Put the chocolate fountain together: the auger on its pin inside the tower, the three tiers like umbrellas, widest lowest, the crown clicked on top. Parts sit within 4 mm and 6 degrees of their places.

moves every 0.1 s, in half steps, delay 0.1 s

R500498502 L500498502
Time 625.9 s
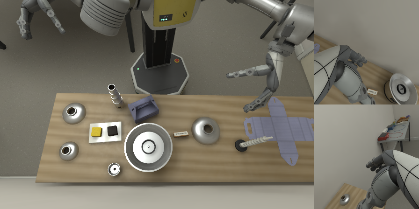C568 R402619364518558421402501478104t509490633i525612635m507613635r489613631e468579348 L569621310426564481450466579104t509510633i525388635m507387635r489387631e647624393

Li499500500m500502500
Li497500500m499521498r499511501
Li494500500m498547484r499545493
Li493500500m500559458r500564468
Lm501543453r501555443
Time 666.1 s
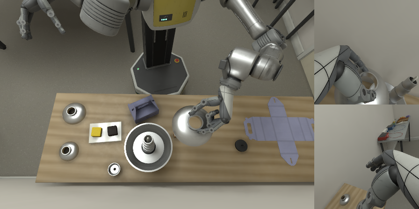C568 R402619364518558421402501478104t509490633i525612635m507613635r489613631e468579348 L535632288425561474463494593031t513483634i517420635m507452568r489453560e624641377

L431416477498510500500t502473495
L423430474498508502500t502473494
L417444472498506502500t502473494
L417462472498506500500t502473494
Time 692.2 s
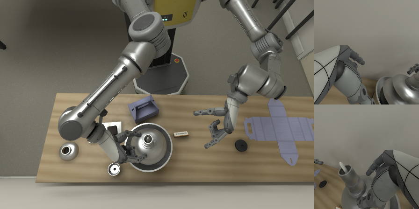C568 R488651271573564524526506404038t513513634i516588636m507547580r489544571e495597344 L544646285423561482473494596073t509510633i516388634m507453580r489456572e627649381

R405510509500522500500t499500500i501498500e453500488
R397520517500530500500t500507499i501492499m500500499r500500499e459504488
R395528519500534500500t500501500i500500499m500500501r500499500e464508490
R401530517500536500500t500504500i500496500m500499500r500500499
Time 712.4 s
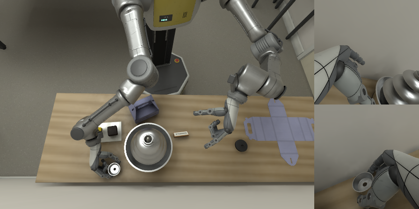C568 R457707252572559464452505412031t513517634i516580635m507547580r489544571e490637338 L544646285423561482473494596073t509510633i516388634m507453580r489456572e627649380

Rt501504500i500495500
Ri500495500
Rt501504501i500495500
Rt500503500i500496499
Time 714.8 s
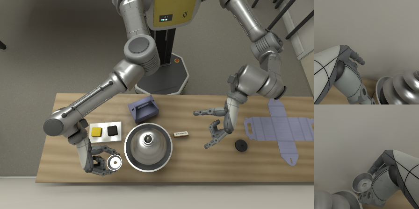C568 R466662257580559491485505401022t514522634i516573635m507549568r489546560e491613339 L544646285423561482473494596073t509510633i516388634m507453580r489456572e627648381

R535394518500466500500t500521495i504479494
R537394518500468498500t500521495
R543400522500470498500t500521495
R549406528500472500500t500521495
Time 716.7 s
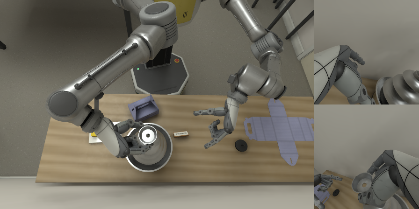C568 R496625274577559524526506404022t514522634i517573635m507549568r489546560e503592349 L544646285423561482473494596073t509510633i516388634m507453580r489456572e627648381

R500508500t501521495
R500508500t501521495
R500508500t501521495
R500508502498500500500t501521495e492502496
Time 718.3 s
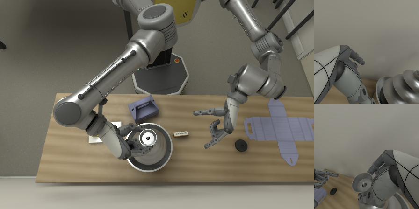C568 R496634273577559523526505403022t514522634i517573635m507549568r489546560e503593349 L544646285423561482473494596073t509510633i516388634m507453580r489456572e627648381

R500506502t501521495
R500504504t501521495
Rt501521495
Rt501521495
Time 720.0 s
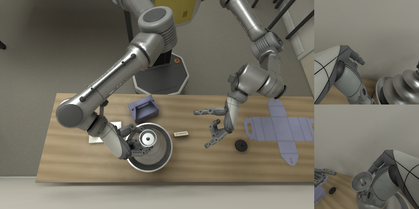C568 R495637273577559523526504403020t514524634i517573635m507549568r489546560e503595348 L544646285423561482473494596073t509510633i516388634m507453580r489456572e627649381

Rt504540485
Rt504540485
Rt504541485
R498500500500500500500t504541485
Rt504541485
Rt504541484
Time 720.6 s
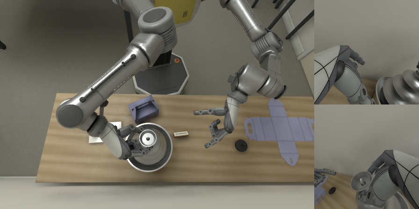C568 R495637273577559523525504403020t514524634i518572635m507549568r489546560e503596348 L544646285423561482473494596073t509510633i516388634m507453580r489456572e627649381

Rt504541485
Rt504541485
R500498502t504541485
Rt504541484
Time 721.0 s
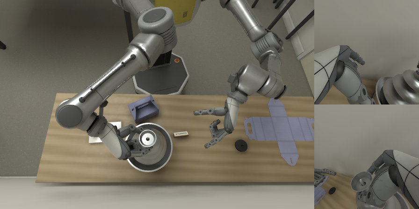C568 R495637273577559523526504403020t514524634i518572635m507549568r489546560e503595348 L544646285423561482473494596073t509510633i516388634m507453580r489456572e627648381

Rt504541484
Rt504541484
Rt504541485
R500498502t504541485
Rt504541484
Rt504541484
Rt504541484
Rt502526493i502475491
Rt500504499i500495499
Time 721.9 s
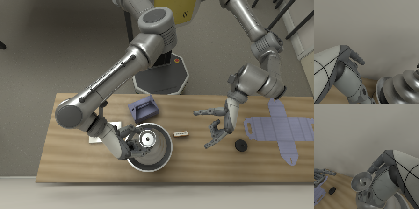C568 R495637273577559523526504403020t514524634i518572635m507549568r489546560e503595348 L544646285423561482473494596073t509510633i516388634m507453580r489456572e627648381

Rt500499500i501500500
Ri501501500
Rt500501500i501501500
Rt500501500i500501500
Rt499497499i500504500
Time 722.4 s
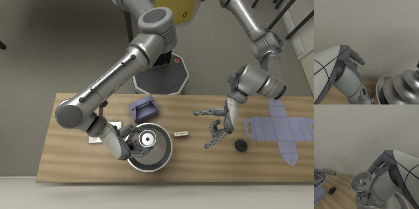C568 R495637273577559523526504403024t514521634i518574635m507549568r489546560e503595348 L544646285423561482473494596073t509510633i516388634m507453580r489456572e627648381

Rt499495500i499509500m500499505r500498504
Rt499492500i499512500m500498508r500499506
Rt499495500i499509500m499499509r500499506
Rt500498500m499500507r500499506
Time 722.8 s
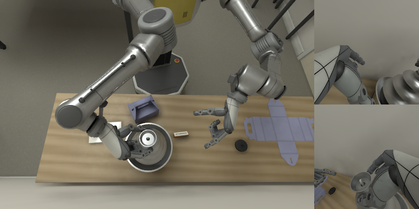C568 R495637273577559523526504403032t513516634i517582635m507547572r489545563e503595348 L544646285423561482473494596073t509510633i516388634m507453580r489456572e627648381

Ri499501500r500499505
Rm500500503r500499504
hold
Rr500500501
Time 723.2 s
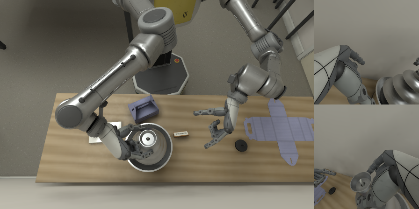C568 R495637273577559523526504403037t513514634i516587635m507547580r489544570e503595348 L544646285423561482473494596073t509510633i516388634m507453580r489456572e627648381

Rr500500501
hold
R498500502
R492504502
R480508499
R466502492
R453494488t500498500i500503500
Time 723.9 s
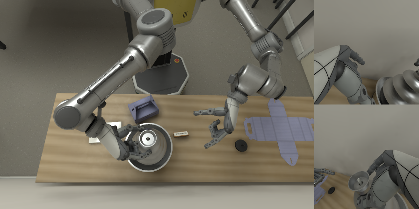C568 R493638272577559523526504403037t513514634i516587635m507547580r489544571e501596347 L544646285423561482473494596073t509510633i516388634m507453580r489456572e627648381

R439490483t499494500i500507500
R427490478500500500500t498491500i500510500
R415494474t498489500i500511500
R409496474500500500500t498489500i500511500e397518477
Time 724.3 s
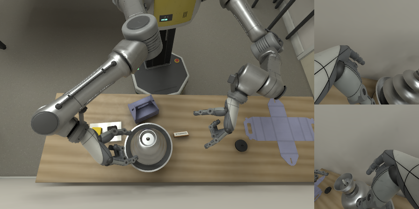C568 R481637268577559524526505404045t512509634i516593635m507547580r489544571e489598342 L544646285423561482473494596073t509510633i516388634m507453580r489456572e627648381

R413498478t498489500i500511500e399518483
R419498482t498489499i500511499e404520489
R433498487t499491499i501508499
R444498489i500504499
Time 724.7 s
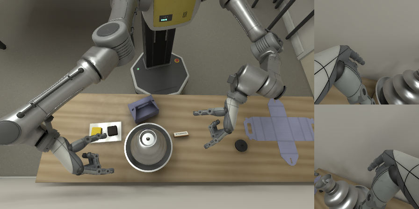C568 R462637263577559525527505404066t510495634i516608635m507547580r489544571e469601339 L543646285423561482473494596073t509510633i516388634m507453580r489456572e627648381

R458496490
R468496492
R478498497
R488498501
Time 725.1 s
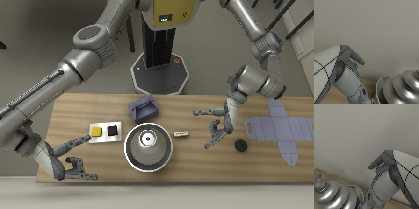C568 R452637260577559524526505404074t509489633i516612634m507547580r489544571e456604339 L544646285423561482473494596073t509510633i516388634m507453580r489456572e627649381

hold
R502496504
hold
hold
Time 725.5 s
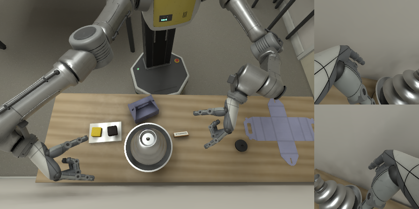C568 R450637259577559524526505404074t509489633i516612634m507547580r489544571e453604339 L544646285423561482473494596073t509510633i516388634m507453580r489456572e627649381

hold
hold
hold
hold
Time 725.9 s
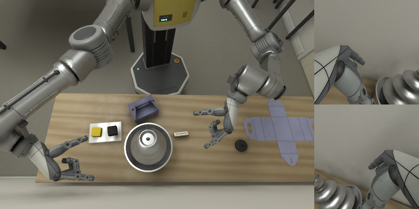C568 R450637259577559524526505404074t509489633i516612634m507547580r489544571e453604339 L543646285423561482473494596073t509510633i516388634m507453580r489456572e627649381

hold
hold
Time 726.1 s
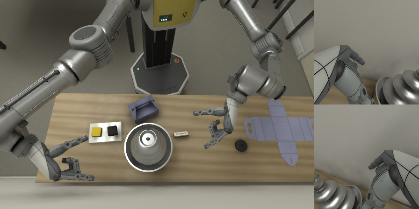C568 R450637259577559524526505404074t509489633i516612634m507547580r489544571e453604339 L544646285423561482473494596073t509510633i516388634m507453580r489456572e627649381

hold
hold
hold
hold
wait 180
done
